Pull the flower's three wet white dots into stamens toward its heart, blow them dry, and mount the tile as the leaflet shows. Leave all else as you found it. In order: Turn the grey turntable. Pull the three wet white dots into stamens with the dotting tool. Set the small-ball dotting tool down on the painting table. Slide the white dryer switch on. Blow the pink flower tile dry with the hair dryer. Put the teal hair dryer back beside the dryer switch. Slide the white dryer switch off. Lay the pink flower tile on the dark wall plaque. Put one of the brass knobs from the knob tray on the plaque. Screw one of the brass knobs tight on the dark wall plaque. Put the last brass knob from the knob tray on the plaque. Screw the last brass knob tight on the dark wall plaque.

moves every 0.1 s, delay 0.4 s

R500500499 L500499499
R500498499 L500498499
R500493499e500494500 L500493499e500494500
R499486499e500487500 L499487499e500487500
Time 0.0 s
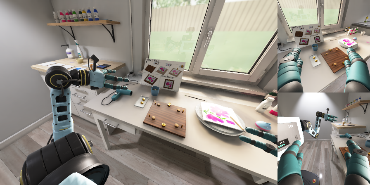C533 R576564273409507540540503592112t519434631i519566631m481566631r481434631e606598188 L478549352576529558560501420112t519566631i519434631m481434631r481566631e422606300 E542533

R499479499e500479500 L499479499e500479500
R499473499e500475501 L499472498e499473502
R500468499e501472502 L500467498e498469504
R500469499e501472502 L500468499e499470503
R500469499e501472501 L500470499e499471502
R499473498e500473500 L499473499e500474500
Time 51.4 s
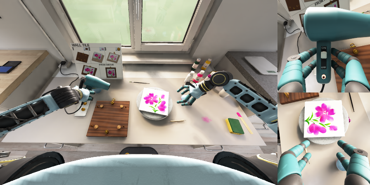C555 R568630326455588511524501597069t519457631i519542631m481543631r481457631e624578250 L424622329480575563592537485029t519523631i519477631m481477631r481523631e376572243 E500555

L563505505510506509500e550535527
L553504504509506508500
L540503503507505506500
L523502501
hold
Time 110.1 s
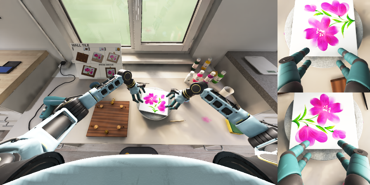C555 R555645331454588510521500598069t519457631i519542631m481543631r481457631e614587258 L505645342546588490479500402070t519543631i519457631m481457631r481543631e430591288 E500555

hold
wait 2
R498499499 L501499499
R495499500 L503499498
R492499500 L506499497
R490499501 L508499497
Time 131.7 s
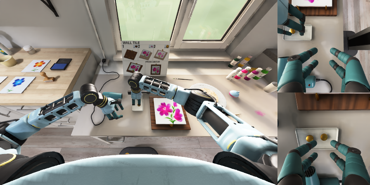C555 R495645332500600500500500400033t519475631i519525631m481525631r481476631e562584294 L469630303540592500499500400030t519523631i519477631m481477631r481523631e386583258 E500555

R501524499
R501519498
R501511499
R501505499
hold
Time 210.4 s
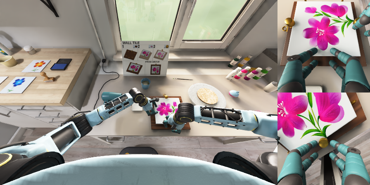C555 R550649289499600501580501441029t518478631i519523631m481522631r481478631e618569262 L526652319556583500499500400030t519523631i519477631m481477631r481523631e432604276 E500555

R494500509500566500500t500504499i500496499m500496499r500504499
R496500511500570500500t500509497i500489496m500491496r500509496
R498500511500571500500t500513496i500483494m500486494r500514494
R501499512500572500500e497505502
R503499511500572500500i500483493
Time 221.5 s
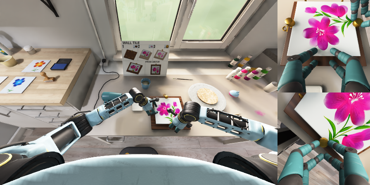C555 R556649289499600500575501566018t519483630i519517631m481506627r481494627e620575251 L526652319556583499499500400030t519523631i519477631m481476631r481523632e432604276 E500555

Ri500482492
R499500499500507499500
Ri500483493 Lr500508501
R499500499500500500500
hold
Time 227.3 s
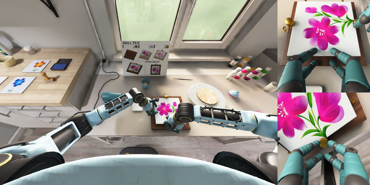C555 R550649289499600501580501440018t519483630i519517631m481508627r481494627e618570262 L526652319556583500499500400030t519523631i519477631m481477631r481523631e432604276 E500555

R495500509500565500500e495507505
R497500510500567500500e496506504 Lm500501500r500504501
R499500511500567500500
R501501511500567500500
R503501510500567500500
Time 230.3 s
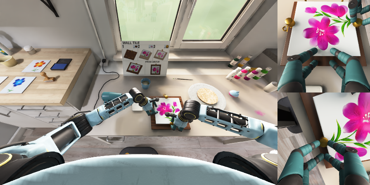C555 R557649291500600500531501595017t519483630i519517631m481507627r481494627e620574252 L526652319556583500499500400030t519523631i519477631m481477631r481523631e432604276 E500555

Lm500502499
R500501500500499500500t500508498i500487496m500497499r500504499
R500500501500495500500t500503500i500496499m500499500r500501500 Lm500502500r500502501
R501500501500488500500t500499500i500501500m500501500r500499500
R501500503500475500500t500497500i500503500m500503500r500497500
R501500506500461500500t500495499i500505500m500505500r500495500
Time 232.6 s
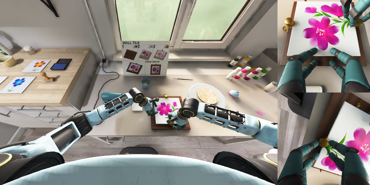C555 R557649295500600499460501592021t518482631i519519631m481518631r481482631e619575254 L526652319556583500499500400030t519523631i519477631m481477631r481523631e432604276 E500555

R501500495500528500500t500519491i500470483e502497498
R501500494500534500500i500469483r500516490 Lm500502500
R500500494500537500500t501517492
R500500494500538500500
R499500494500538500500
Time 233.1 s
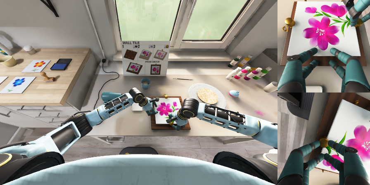C555 R557649294500600499469501595018t518484629i519518631m481506626r481496626e619575254 L526652319556583500499500400030t519523631i519477631m481477631r481523631e432604276 E500555

R498500495500531500500 Lr500501500
R497500497500519500500
hold
hold
hold
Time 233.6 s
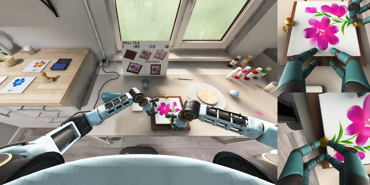C555 R558649292500600499520501598017t518484629i519517631m481506626r481496626e619574252 L526652319556583500499500400030t519523631i519477631m481477631r481523631e432603276 E500555

hold
R497500499500508500500
R497500498500517500500
R495500497501528500500 Lm500501500r500500501
R495500496501533499500
R496501497500527499500
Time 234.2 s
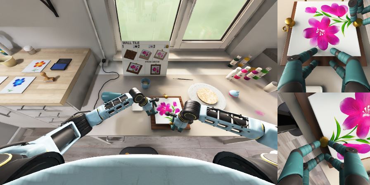C554 R558649299499600499536501593017t518484629i519517631m481506626r481496626e620574260 L527652327556583500499501400030t519523631i519477631m481477631r481524631e433604284 E500555

hold
Rt500513496i500473486m500486492r500513492
R499504500t500508498i500483492m500492496r500508496
hold
Rt500509497i500484493m500490495r500510495
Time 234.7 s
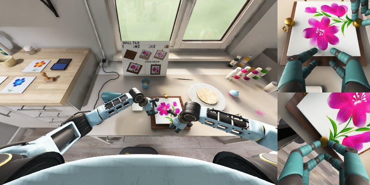C555 R555650292499600500565500576015t518486628i519516630m481506626r481496626e618576253 L525653321556583500499500400030t519523631i519477631m481477631r481523631e431605279 E500555

R499503500t500506498i500487494m500493496r500507496
R500501500t500496501i500501500m500506501r500494501
R500499500499500500500t500484503i500516503m500521504r500478504 Lm500502500
Rt500480504i500522504m500526505r500473505 Lr500502501
R500498500t500480502i500524503 Lm500502500
R499497499500499500500t500491501i500513501r500488501 Lm500502500
R499491499t500498500i500504500 L498501499
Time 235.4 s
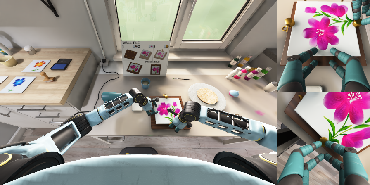C555 R555649292499600500569501572008t518487628i519511628m481507626r481494627e618576253 L525653321556583500499500400030t519523631i519477631m481477631r481523631e431605279 E500555

R499483499 L496491499r500501502
R501470502 L494479499
R504458505501500500500 L491466499501500500500m500501500r500500501
R512457513503500501500 L485460498502500502500m500499500r500499499
R523464525505500502500 L476460499503500505500
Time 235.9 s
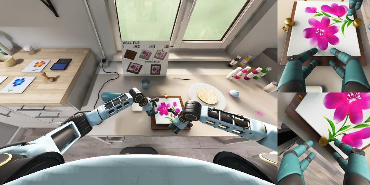C555 R556647289499600499569501573052t518466631i519534631m481532631r481468631e620574251 L526652319556583500499500400030t519523631i519477631m481477631r481523631e432604276 E500555

R532475536506500502500 L467462499504500508500
R539483542506500502500 L458466500505500511500m500499500
R541487545507500502500 L452470499505499513500e471482508
R541488545508500502500 L450471499506499515500
R541488545508500502500 L453475499505499514500
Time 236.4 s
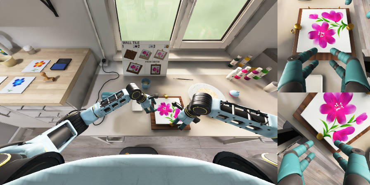C555 R560632293498600502569500573051t518467631i519533631m481533631r481467631e623566249 L522639318554584501499502400030t519523631i519477631m481478631r481523632e427601277 E500555

R541488545509500502500 L462479499504500512500
R542489545509500502500 L473486499503500508500
R541489545509500502500 L485492499
R537490540507500502500
R529491532506500502500
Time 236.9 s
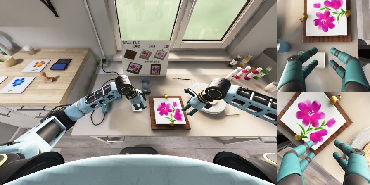C555 R576626312494599511569496573050t518467631i519533631m481533631r481467631e625557246 L503627318539592509500510401030t519523631i519477631m481477631r481523631e415595280 E500555

R519495521
R509497510503501500500
R503498503
hold
hold
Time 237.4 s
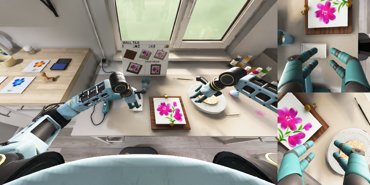C555 R594620330490597521568491572050t518467631i519533631m481533631r481467631e627556247 L498622318532594512499513401030t519523631i519477631m481477631r481523631e414591279 E500555

R499500499
hold
hold
hold
R498499498 L498499499
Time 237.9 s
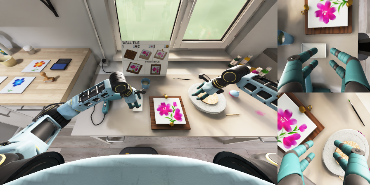C555 R595621333490597524569490571050t518467631i519533631m481533631r481467631e625558248 L496623318532594512499513401030t519523631i519477631m481477631r481523631e412592280 E500555

hold
hold
L498500499
hold
hold
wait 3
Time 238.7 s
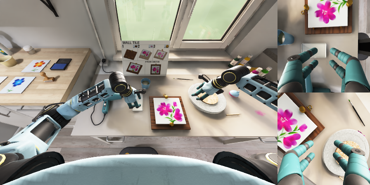C555 R597620332490597524569490572050t518467631i519533631m481533631r481467631e627557247 L498621318532594512499513401030t519523631i519477631m481477631r481523631e413591279 E500555

hold
hold
hold
hold
hold
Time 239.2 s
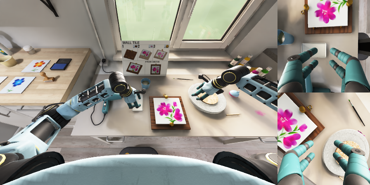C555 R597620332490597524569490572050t518467631i519533631m481533631r481467631e627557247 L498622318532594512499513401030t519523631i519477631m481477631r481523631e413591279 E500555

done
